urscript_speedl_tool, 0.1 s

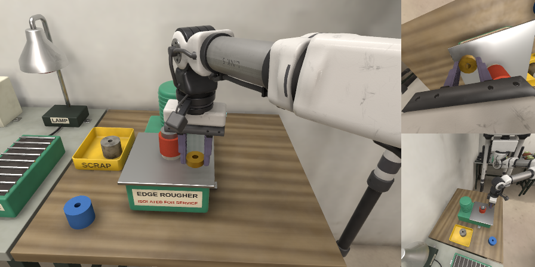R -5 339 424, 0 100 0, -99 0 11, 36. Base. Camera 480, 1 55 84, 100 -2 0

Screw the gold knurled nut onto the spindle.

speedl(in_tool([-0.058, 0.061, -0.174, 0.00, 0.00, 0.00]), a=5)
rq_move(254)
set_base([0.000, 0.000, 0.00])
